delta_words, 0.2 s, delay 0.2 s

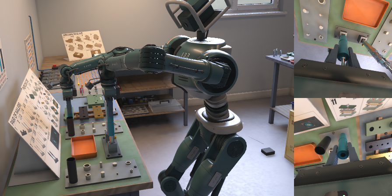R -418 599 1585, -1 100 1, -23 -1 97, 27. L -175 517 1328, -1 100 -1, -23 0 97, 27. Base. Camera 1498, -1 33 95, 100 3 0

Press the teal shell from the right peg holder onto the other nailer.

R left 1 down 1 tipaway 0 close 27 L right 1 down 19 near 1 tipright 1 close 26 B500500500
